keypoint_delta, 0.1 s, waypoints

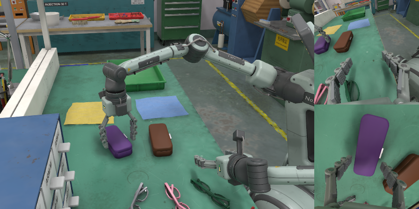R -131 556 838, 0 100 0, 88 0 48, 87. L 168 543 725, -23 44 87, 97 0 25, 90. Camera 599, 0 45 89, 100 0 0

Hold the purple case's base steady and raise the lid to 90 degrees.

R500500500500499500500500500 L500500500
